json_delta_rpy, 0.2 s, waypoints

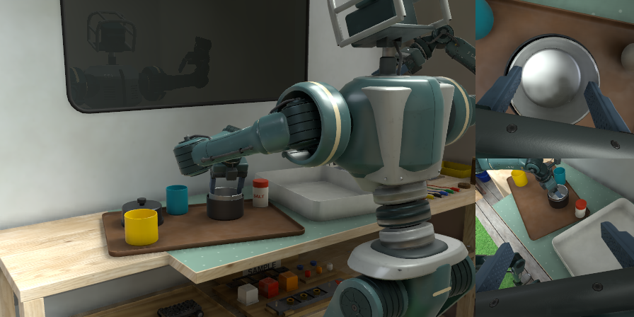R 302 -293 1271, 47 67 -57, 85 -53 7, 110. L 585 94 905, 39 -10 -92, -31 -95 -3, 80. Base. Camera -766 927 1338, 82 -53 -20, -55 -84 0

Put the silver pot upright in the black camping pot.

{"right": {"position": {"x": -0.2, "y": 0.1, "z": 0.3}}, "left": {"position": {"x": -1.0, "y": 0.8, "z": 1.1}, "rotation": {"roll": 0.1, "pitch": -0.2, "yaw": 0.0}, "grip": 0.77}, "base": {"forward": -0.2, "left": 0.2, "turn_left": 0.0}}
